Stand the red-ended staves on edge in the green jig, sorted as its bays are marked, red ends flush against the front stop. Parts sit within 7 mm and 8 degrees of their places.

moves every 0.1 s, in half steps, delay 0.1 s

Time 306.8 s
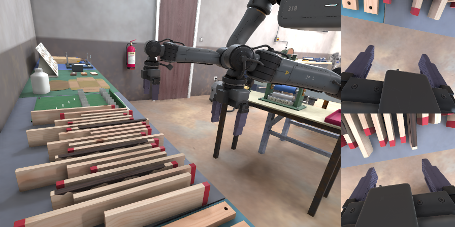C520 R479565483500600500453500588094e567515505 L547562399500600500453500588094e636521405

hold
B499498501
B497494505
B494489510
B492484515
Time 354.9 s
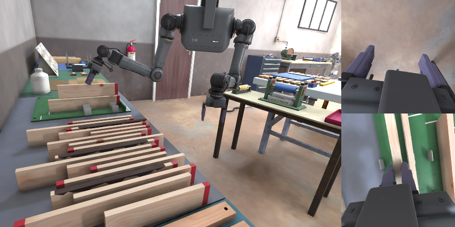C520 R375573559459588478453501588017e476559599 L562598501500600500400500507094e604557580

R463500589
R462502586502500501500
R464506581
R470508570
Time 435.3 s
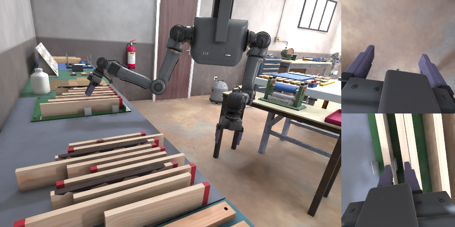C520 R376590554457587477453500588026e484572564 L577615474500600500400500507094e620575553

R563502415
R563502410
R559500409
R560498407
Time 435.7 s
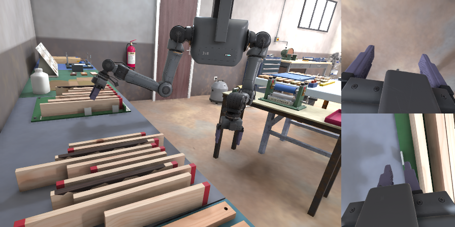C520 R390590535457587478453499588026e493576571 L578615474500600500400500507094e620575553

R560498407
R558500406
R556500405
R556500405
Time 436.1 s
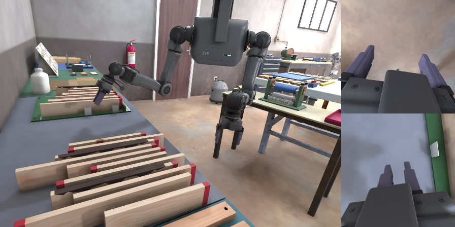C520 R403590515456587478453499588026e491576580 L578615474500600500400500507094e620575553

R557498404
R555500403
R553500402
R551498402
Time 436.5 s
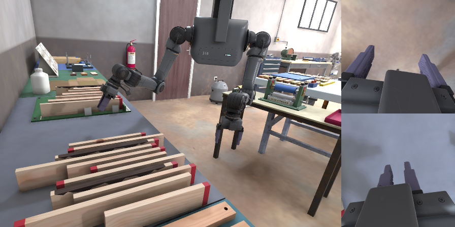C520 R415590493456587478453499588026e480573580 L578615474500600500400500507094e620575553

R549498401
R549498401
R549500401
R549500401499500497500
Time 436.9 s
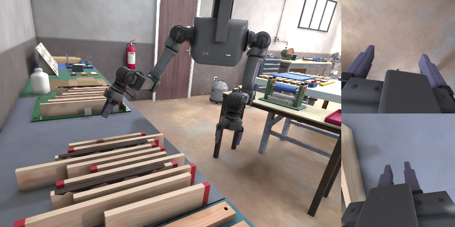C520 R426590472456587478453499588026e472568568 L578615474500600500400500507094e620575553

R547504400
R545510399501498498500
R543518407501498498500
R537520418
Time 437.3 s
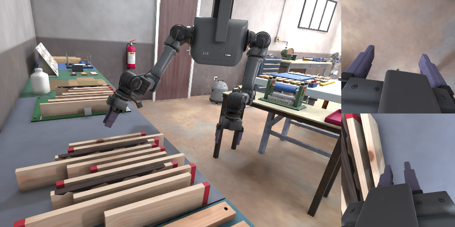C520 R436592450457588478453499588026e474563550 L578615474500600500400500507094e620575553

R523520438
R510514461501500498500
R502506482
hold
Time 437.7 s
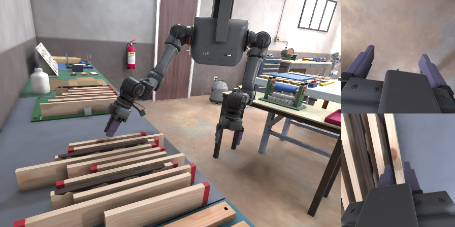C520 R440595438458588479453499589026e479558537 L578615474500600500400500507094e620575553

hold
hold
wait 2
R500508500
R500516500
